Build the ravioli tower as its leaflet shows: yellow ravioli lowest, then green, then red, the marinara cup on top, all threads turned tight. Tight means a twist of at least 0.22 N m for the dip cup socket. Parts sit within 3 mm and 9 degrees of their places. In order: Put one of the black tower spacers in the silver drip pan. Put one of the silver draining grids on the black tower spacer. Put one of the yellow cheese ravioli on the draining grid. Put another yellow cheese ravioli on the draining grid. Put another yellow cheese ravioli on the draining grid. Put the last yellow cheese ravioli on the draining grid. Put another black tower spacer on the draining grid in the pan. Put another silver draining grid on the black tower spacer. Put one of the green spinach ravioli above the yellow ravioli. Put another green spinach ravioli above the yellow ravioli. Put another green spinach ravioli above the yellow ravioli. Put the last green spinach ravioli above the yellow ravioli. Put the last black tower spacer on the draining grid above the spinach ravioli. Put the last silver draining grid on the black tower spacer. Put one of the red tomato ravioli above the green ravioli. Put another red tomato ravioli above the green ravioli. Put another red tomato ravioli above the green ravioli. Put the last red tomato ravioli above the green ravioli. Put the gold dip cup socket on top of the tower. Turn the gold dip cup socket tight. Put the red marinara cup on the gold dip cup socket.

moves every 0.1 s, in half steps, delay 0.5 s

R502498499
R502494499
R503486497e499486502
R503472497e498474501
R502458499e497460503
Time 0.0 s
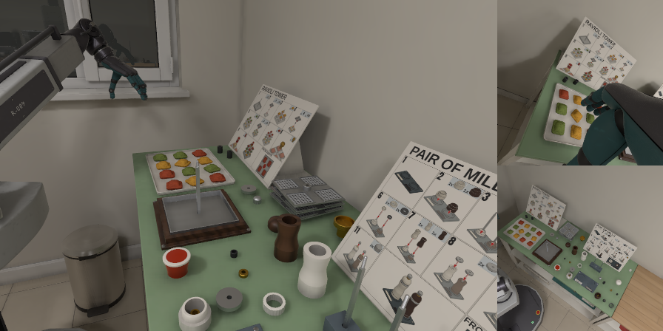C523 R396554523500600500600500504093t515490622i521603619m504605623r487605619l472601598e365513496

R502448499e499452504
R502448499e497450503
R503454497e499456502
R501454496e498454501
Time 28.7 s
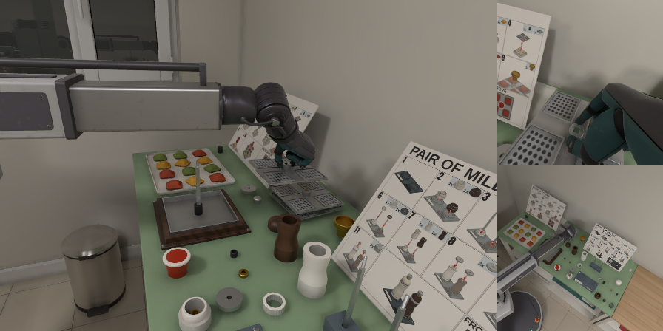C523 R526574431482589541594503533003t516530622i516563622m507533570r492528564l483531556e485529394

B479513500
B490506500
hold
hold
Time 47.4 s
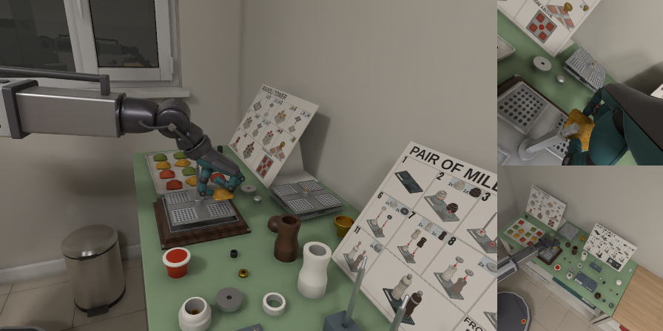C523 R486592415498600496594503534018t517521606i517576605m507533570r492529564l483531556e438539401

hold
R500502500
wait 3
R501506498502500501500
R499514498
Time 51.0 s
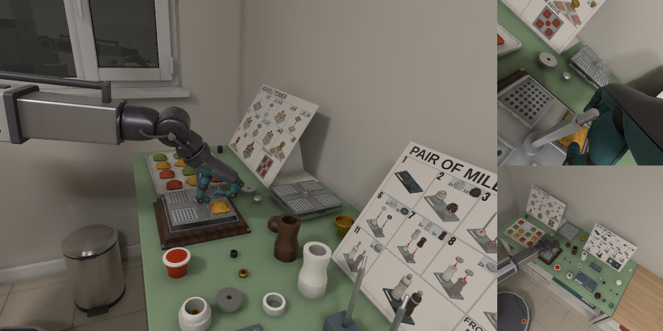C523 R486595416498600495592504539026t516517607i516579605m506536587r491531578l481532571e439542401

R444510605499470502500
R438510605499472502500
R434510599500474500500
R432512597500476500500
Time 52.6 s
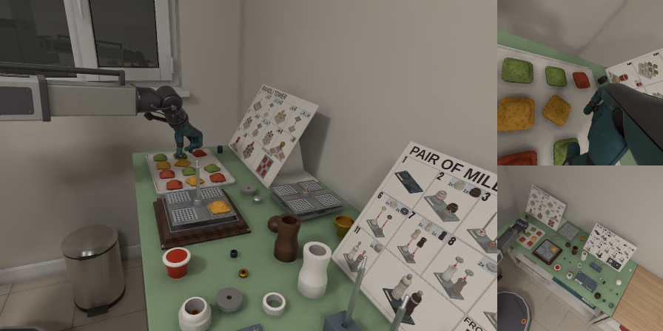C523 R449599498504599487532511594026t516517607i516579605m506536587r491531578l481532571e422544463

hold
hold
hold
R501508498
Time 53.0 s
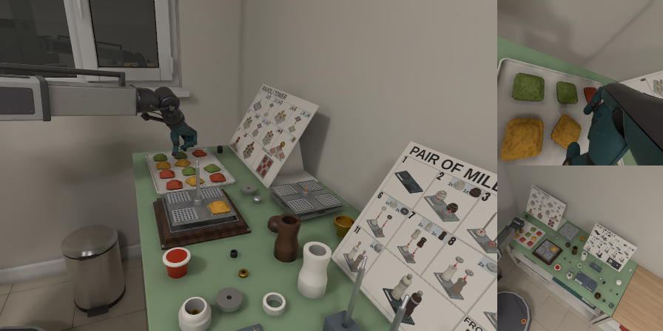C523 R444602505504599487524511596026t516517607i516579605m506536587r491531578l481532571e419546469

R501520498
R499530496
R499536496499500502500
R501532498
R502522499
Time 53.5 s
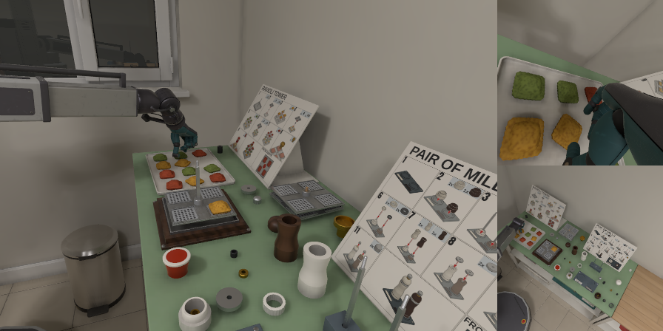C523 R444602505505599488524511596026t516517607i516579605m506536587r491531578l481532571e420546468

R501512498
hold
hold
Rt500502499i500498501
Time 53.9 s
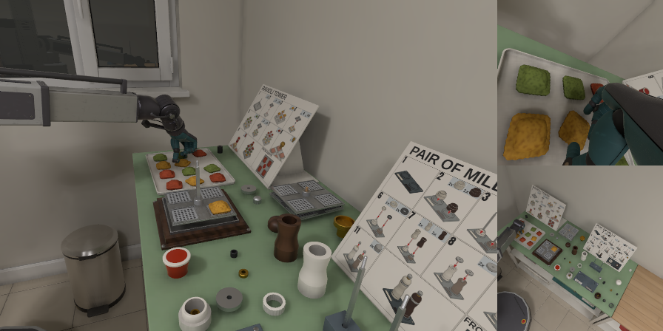C523 R444608505504599488524511596026t516517607i516579605m506536587r491531578l481532571e420551468

Rt501505498i501495501
hold
Rt500501499i500498500
Rt500503499i500496499m500500499r500500499l501500499
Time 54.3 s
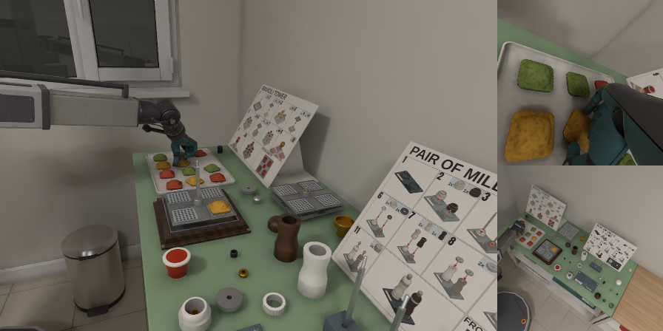C523 R444611505504599488524511596026t516517607i516579604m506536587r491531578l481532571e420554468

Rt500507499i501492498m500498496r500499496l502499496
Rt501511498i502489497
Rm500498496r500499496l502499496
Rt501512497m500498496r500499496l502500496
Ri501490497m501499496r500499496l502500496
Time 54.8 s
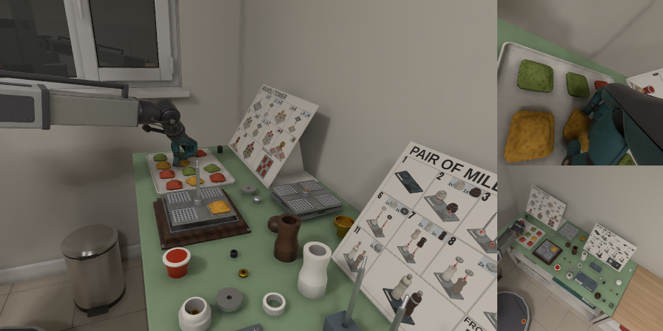C523 R444611505504599488524511596022t517519606i516577605m506536586r491531578l481532571e420554468

Rm501499496r500499496l501499496
R501500498m500499496r500499496l501499496
R501488498m500499496r500499496l500499496
R501476496500502500500i501491498m500499496r500499496
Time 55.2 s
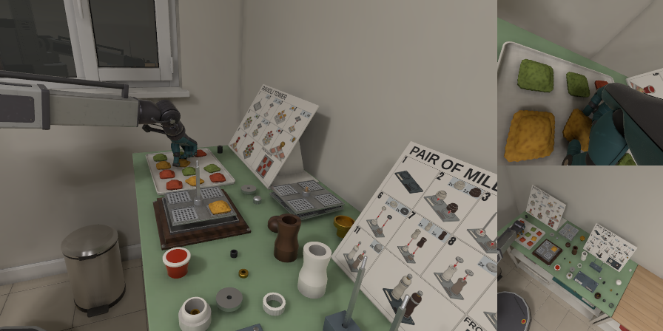C523 R444611505504599488524511596020t516520606i517575604m506534582r491530574l483531566e420554468

R503468490500506500500m500499496r500499496l500501498
R506468481500510500500m500500496r500500496
R509468455501520498500t501511496i502490497l500501499
R512468429502528499500
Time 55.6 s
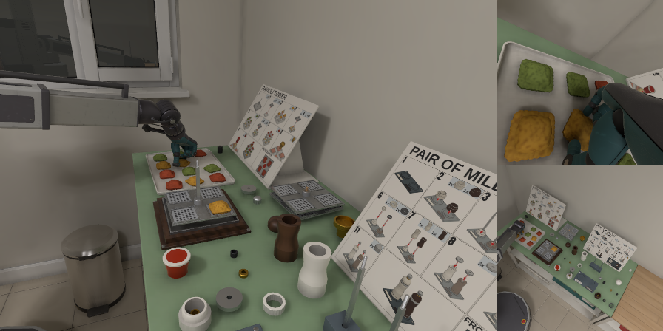C523 R444611505504599488524511596018t516520607i517575604m507533577r492529570l484530560e420554468

R513468404502534499500m500500498r500500497
R514472387501538498500
R516474382501538498500
R516476380501540498500
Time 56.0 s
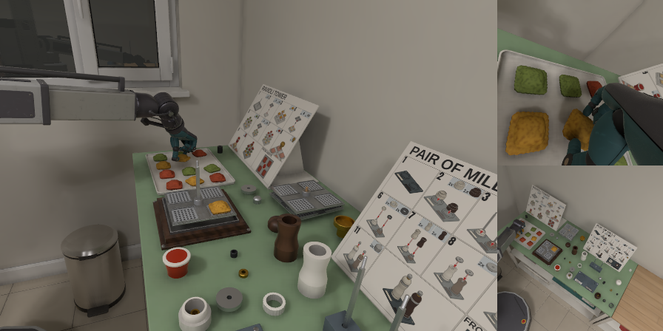C523 R445604502504599488530511595017t517521606i517575605m507532572r492528566l483531557e419549467

R518482382501540498500
R518484382501538498500
R521486379501540498500
R525488380501540498500
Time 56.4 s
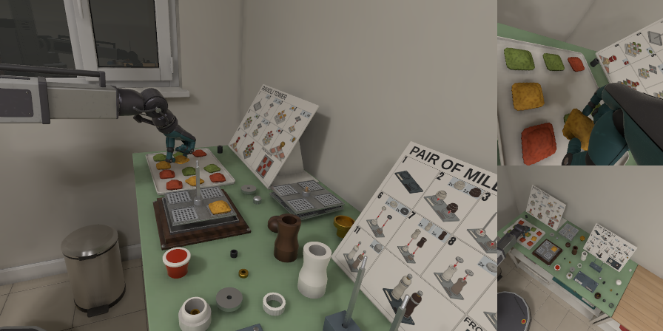C523 R447598480502599489554509584017t517521606i517575605m507532570r492528565l483531556e414543450

R525490386501538498500
R523492398501534498500
R520496423499530498500
R517500449498524499500
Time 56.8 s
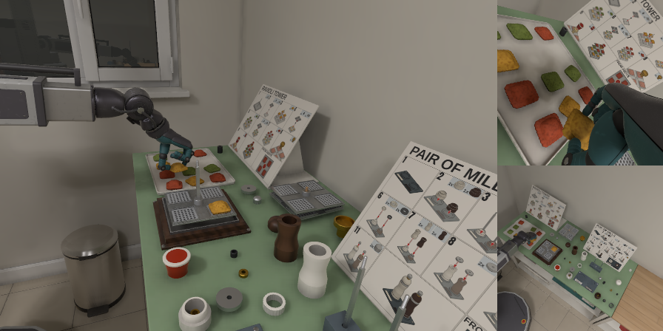C523 R451594454500600491576506564017t517521606i517575605m507532570r492528565l483531556e410540431

R510510474498514499500
R505516491
R502512499
hold
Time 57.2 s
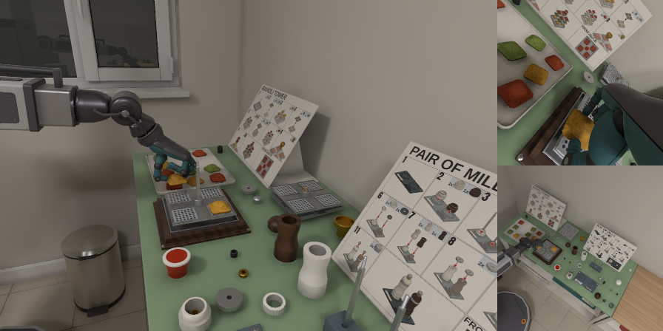C523 R455592432499600493591504541017t517521606i517575605m507532570r492528565l483531556e409538414

hold
hold
R502508499
R502514499
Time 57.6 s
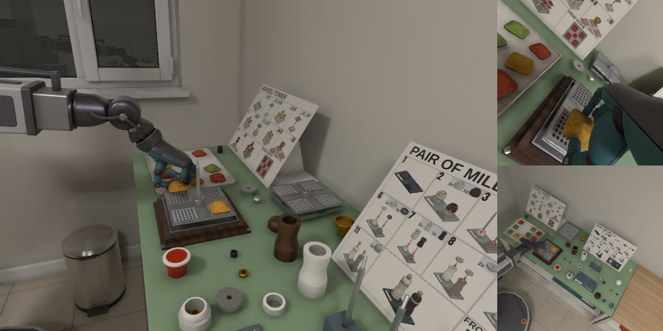C523 R457594427499600492594504533017t517521606i517575605m507532570r492528565l483531556e409540411

R502520499
R502524499
R501522498
R501516498t500508498i501492498
Rt500503499i500497499r500500499
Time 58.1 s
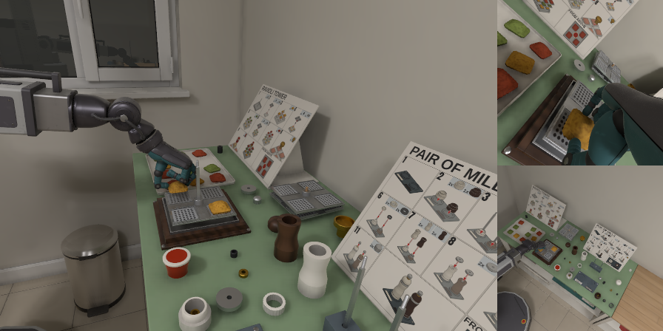C523 R457595427499600492594504533017t517521606i517575605m507532570r492528565l483531556e409541412

R502502499t500499500i500501500r500500499
Rr499500500
Rt500499501i500502500r499500500
Rt500499501r500500499
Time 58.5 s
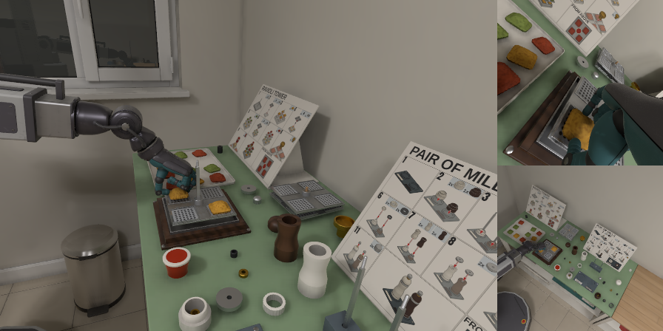C523 R457600427499600492594504533017t517521606i517575605m507532570r492528565l483531556e409545412

Rt500497501i500503501r500500499
Rt500498501
Rt500498500i500501500m500500504r500500503l500500502
Rt499499500m500502509l500500505
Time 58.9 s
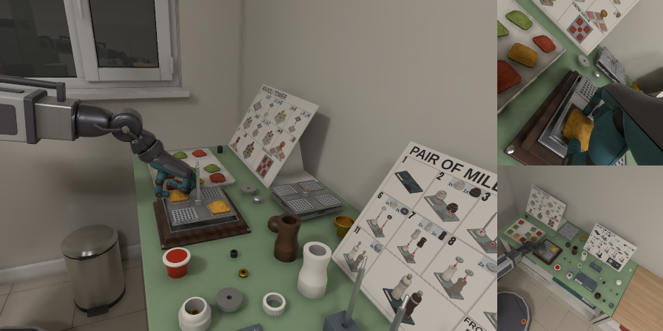C523 R457600427499600492594504533018t517521606i517576605m507532570r492528565l483531556e409545412

Ri499500499m500502510r500500503l500501505
Ri499500500m500503509r500502506l500500505
Rt500499499m499502508r500501506l500501508
Rm499502506l500501508
Rr500501503
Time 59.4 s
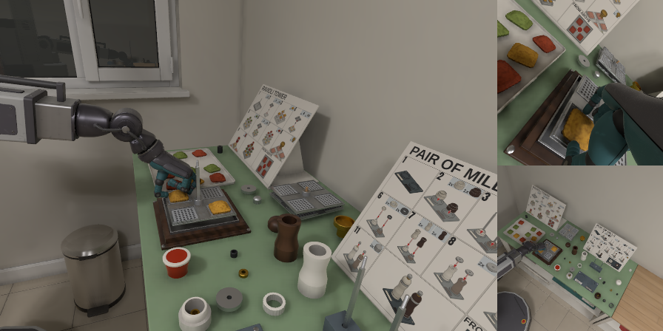C523 R457601427499600492594504533022t517518607i517579605m507532572r492528566l483531557e409545412

R501498498m500501502r500501502l500501504
R501488498r500501502
R500478500r499501502
R499478504
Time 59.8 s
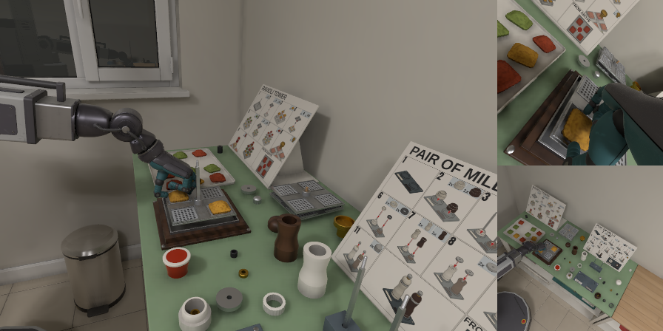C523 R457601427499600492594504533025t516517607i516579605m506535584r492529573l482531565e409545412

R496484513l500500501
R488490534501500502500
R479496556
R470502581501502502500
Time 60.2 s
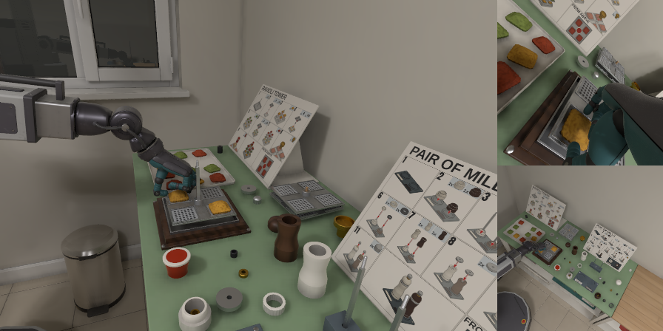C523 R457599427499600492594504533025t516517607i516579605m506536586r492531577l482532570e409545412

R463504600501502504500
R458506607501500504500
R458506607
R456508608503500503500
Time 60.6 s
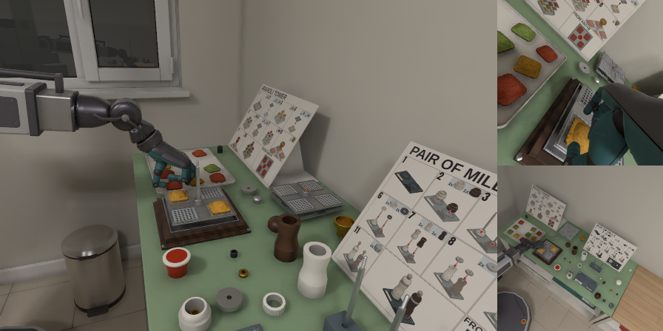C523 R454596433498600492594505533025t516517607i516579605m506536586r491531578l482532570e408541415

R458508609503500505500
R458506607503500505500
R459506605
R461508599501500504500
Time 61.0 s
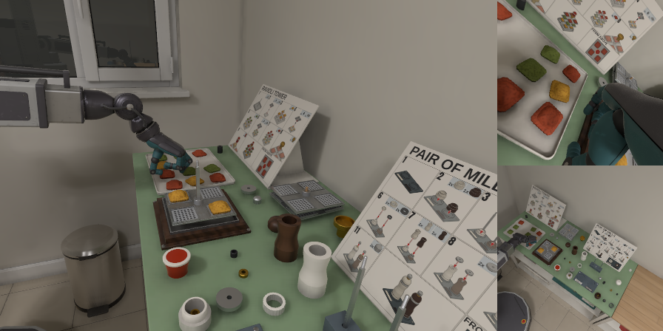C523 R446597455496600492594507532025t516517607i516579605m506536586r491531578l482532570e403542432

R463508591
R474506569503500503500
R483508545503502503500
R492512521
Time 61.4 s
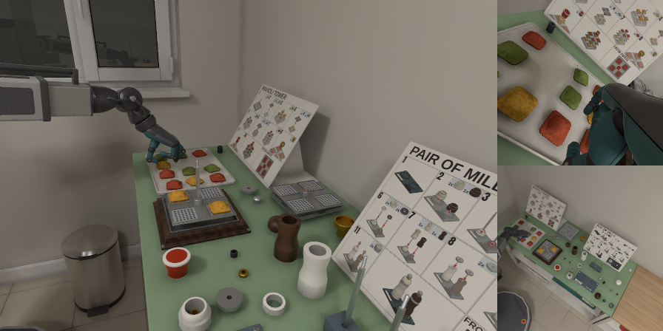C523 R436598479493600493594508532025t516517607i516579605m506536586r491531578l482532570e396543452

R498516506
hold
hold
hold
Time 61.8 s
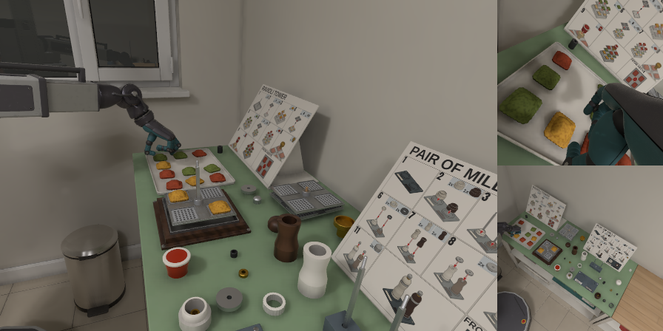C523 R429600497491599493594510531025t516517607i516579605m506536586r491531578l482532570e392544469

hold
R503510497
R503520497500498500500
R503528497
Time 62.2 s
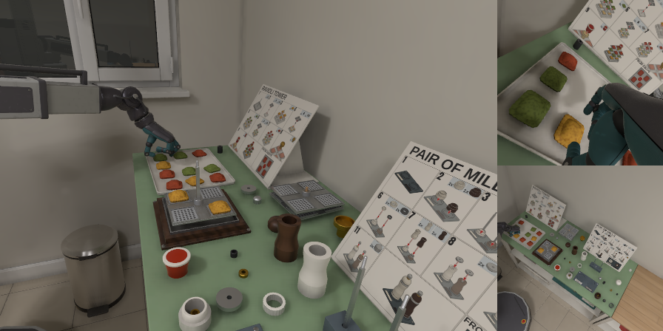C523 R428602499491599494595511531025t516517607i516579605m506536586r491531578l482532570e391546472

R501534498
R501532498
R502522499
hold
hold
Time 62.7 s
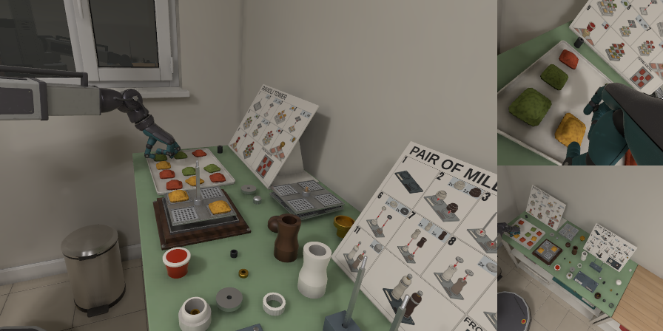C523 R428605499491599494594511531025t516517607i516579605m506536586r491531578l482532570e391548471

R501502498t500502499i500499500
Rt500504498i500495500
R501502498499500502500t501504498
Rt500501500i500499500
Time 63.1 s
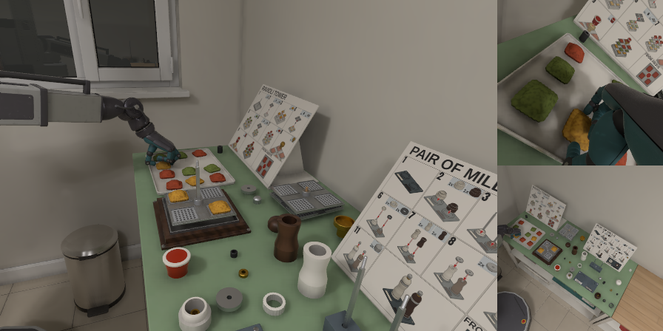C523 R428611499491599494594510532025t516517607i516579605m506536586r491531578l482532570e391553472

Rt500504500i501496499m500500499r500500498l501500499
Rt500508499i501491498m500498496r501499496l501499496
Rt501511497i502489497l502499496
Rm500498496r500499496l502499496
Rt501511496m500498496r500499496l502500496
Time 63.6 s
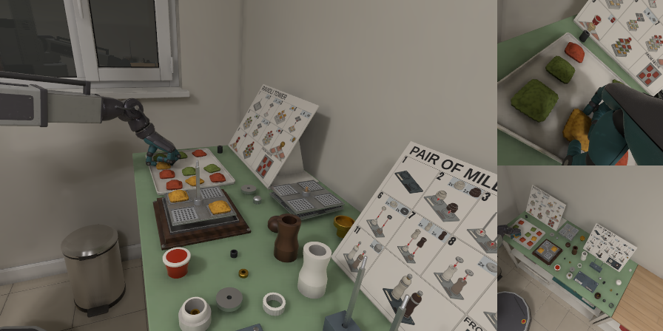C523 R428611499491599494594510532022t516520606i516578605m506536586r491531578l482532570e391553472

Rm501499496r500499496l501499496
Rm501499496r500499496l501499496
R502500499m500499496r500499496l501499496
R502490499m500499496r500499496
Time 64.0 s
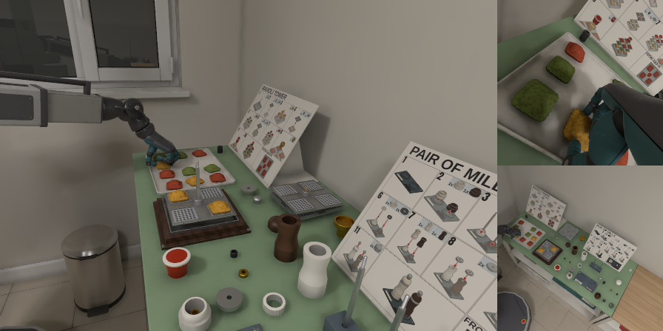C523 R428611499491599494594511532020t516520606i517576604m506535583r492531576l482531567e391553472

R503476497i501491498m500499496r500499496l500500498
R505468491t500510497m500499496r500499496l500501498
R510466480
R519468456501500498500i501490497m500500497r500500497l500501499
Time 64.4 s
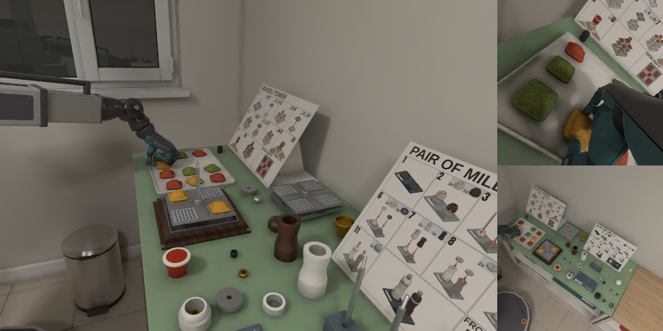C523 R428611499491599494594511532019t517520606i517576604m507533579r492529572l484530562e391553472

R530466432
R539460409
R543458396501498498500m500501498r500501497
R544458392
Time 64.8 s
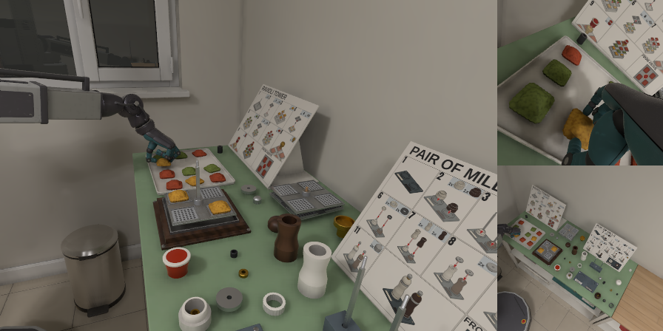C523 R428607498491599494594511532017t517521606i517576605m507532574r492528568l484530558e391550471

R545456390
R543454390
R542452393501500498500
R542450391
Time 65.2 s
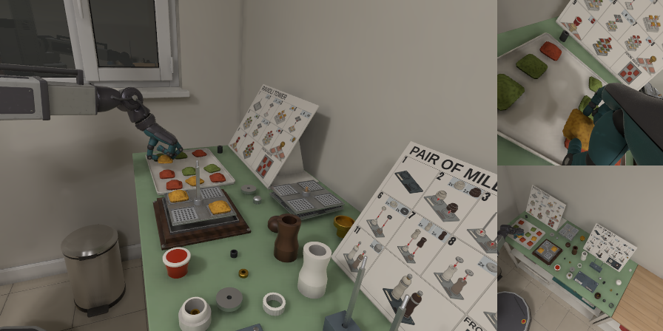C523 R434599484492599494594510532017t516521606i517576605m507532571r492528566l483531557e395543458

R542450393499500498500
R542448393499500498500
R540448397499500498500
R543450394499500498500
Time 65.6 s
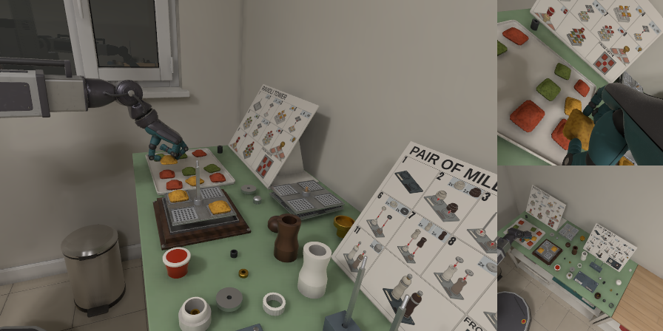C523 R443589461492600495594509533018t516521606i517576605m507533570r492529564l483531557e401535438

R545456394501500498500
R540478407501500498500
R534506427
R526544445499500498500
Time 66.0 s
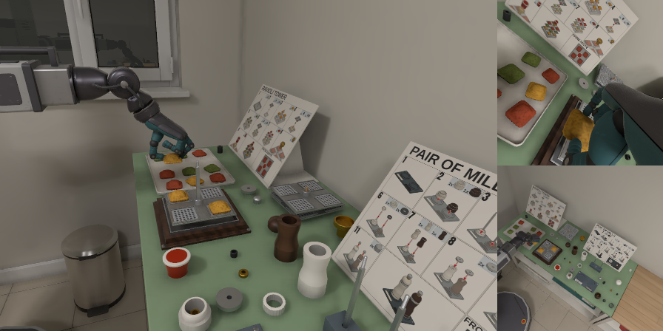C523 R452578437494600495594507533018t516521606i517576605m507533570r492529564l483531557e407527419

R521576462
R512592481
R505590491
R501566496
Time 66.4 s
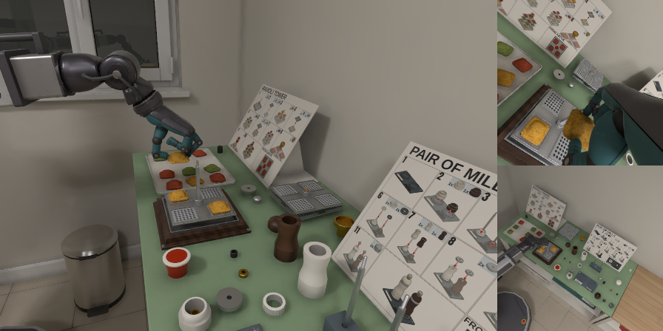C523 R461569416496600496594505533018t516521606i517576605m507533570r492529564l483531557e414520401

R501540498
R500520500
hold
hold
